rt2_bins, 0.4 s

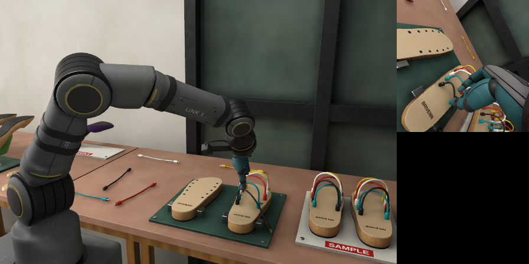R 380 -334 118, 2 -15 -99, 98 22 -1, 7, tips 12 25 105, 13 53 105, 5 37 63. Base. Camera -371 -529 454, 89 38 -26, 39 -92 -1

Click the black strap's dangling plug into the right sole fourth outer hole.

0 114 90 118 109 122 102 231 128 128 128 128 128 128 128 128 128 128 128 128
